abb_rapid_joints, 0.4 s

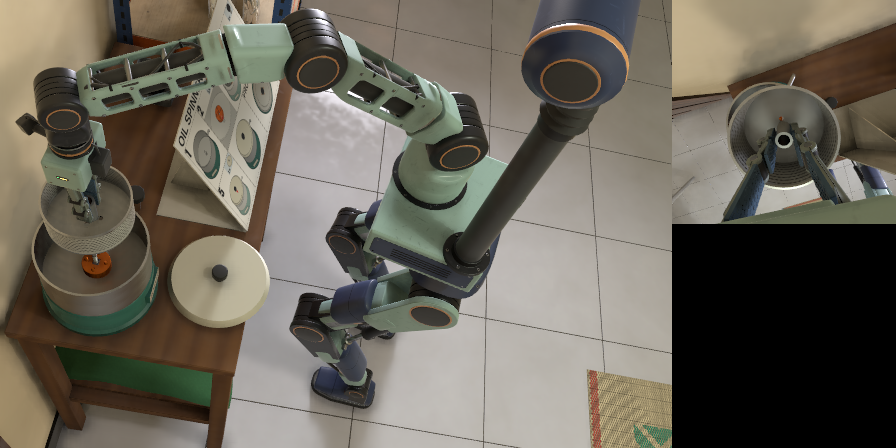R joints -29 48 8 57 -6 77 28, 562 344 255, -1 -1 -100, 15 -99 1, 24. Torso joints 335. Base. Camera 122 874 1375, 3 -52 -86, -93 -33 17
MoveAbsJ [-29.2,47.8,7.8,56.6,-6.4,76.7,27.6], vmax, fine, tool0;
g_MoveTo 24.3;
Set_torso [335.2];
Set_base [0.0,0.0,0.0];

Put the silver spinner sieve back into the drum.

MoveAbsJ [-31.7,51.7,8.5,60.1,-7.3,69.0,27.0], vmax, fine, tool0;
g_MoveTo 0.0;
Set_base [-0.1,-0.1,0.0];
